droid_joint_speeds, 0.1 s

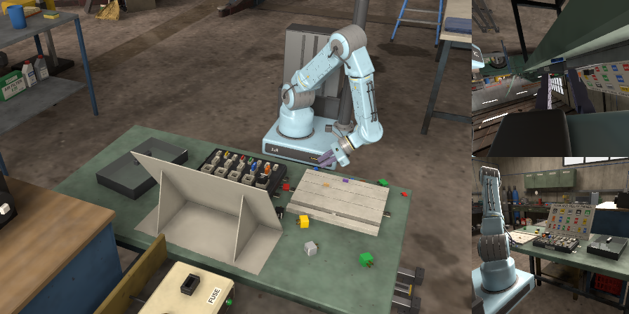R joints -47 36 14 131 -82 82 -32, 335 183 28, 40 -72 -57, 87 49 -1, 26. Torso joints 489. Base. Camera 1688 454 941, -76 -34 -56, -41 91 -1

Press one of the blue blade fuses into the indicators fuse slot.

[0.02, 0.09, -0.03, 0.02, -0.06, -0.08, 0.11, 0.64, 0.000, 0.000, 0.000, 0.00]
